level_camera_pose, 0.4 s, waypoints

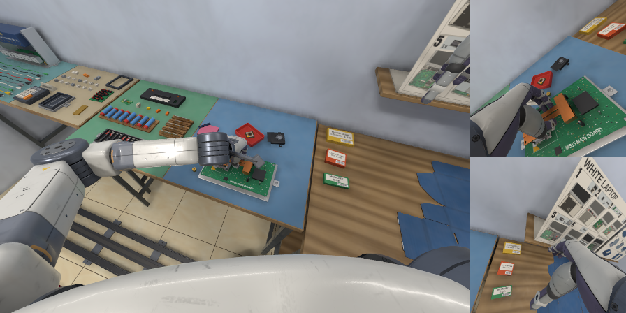R 416 199 325, 0 100 0, 73 0 68, 96, tips 15 -12 123, 21 106 124, 4 106 125, -13 107 122, -28 104 102. L 14 491 338, 5 100 3, -36 5 -93, 19, tips 15 -29 124, 23 -64 125, 6 -64 125, -10 -42 56, -22 -42 51. Base. Head -5 54. Camera 565, 0 81 59, 100 0 0
R604550331500600500573500568096t500500500i500500500m500500500r500500500l500500500 L504623335505600503464505407019t500500500i500500500m500500500r500500500l500500500 B500500500 E500500

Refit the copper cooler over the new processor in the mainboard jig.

L503623335504600503464504407004t501487496i499506498m500508497r500501501
